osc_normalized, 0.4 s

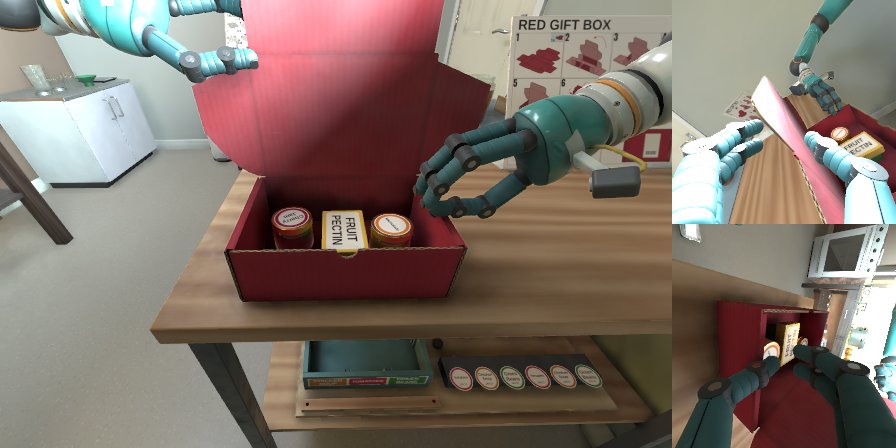R 437 -135 100, 5 82 -58, -16 58 80, 13, tips 0 -13 143, 12 18 146, -12 18 147. L 551 63 247, -4 -98 -17, -78 13 -61, 45, tips 0 31 146, 12 -30 147, -12 -31 146. Base. Head -4 37. Camera 194 -6 258, 80 -6 -60, -7 -100 0

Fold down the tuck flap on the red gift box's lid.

[0.000, 0.000, 0.000, 0.000, 0.000, 0.000, 0.60, 0.000, -0.038, 0.009, 0.000, 0.000, 0.000, 0.000, 0.000, 0.000, -0.008, -0.041, -0.001, -0.011, -0.499, -0.088, 0.29, 0.000, 0.000, 0.000, 0.000, 0.000, 0.000, 0.000, 0.000, 0.000, 0.000, 0.000, 0.000, 0.000, 0.000]
